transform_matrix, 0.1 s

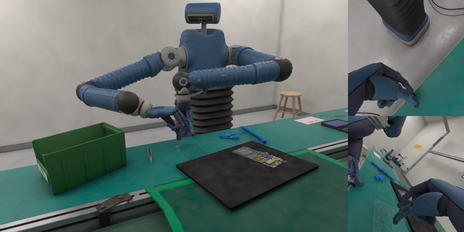R 654 -424 56, 23 45 -86, 39 77 50, 4, tips 15 26 144, 23 57 143, -1 35 83, -12 31 71. L 548 -333 11, 67 -5 -74, 74 -6 67, 3, tips 15 -27 144, 18 -58 142, 3 -34 80, -9 -31 71. Camera 1384 -705 358, -91 32 -28, 34 94 -5
right matrix: -0.890 0.395 0.228 0.654 0.456 0.770 0.447 -0.424 0.002 0.502 -0.865 0.056; gripper: 0.004; thumb: 0.015 0.026 0.144; index: 0.023 0.057 0.143; middle: -0.001 0.035 0.083; ring: -0.012 0.031 0.071
left matrix: 0.080 0.738 0.670 0.548 0.997 -0.059 -0.055 -0.333 -0.001 0.673 -0.740 0.011; gripper: 0.003; thumb: 0.015 -0.027 0.144; index: 0.018 -0.058 0.142; middle: 0.003 -0.034 0.080; ring: -0.009 -0.031 0.071

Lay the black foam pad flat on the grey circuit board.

right matrix: -0.890 0.395 0.227 0.654 0.456 0.770 0.447 -0.424 0.002 0.502 -0.865 0.056; thumb: 0.015 0.027 0.144; index: 0.022 0.056 0.143
left matrix: 0.080 0.757 0.648 0.548 0.997 -0.056 -0.057 -0.333 -0.007 0.651 -0.759 0.014; thumb: 0.014 -0.027 0.144; index: 0.018 -0.057 0.142; middle: 0.002 -0.034 0.081
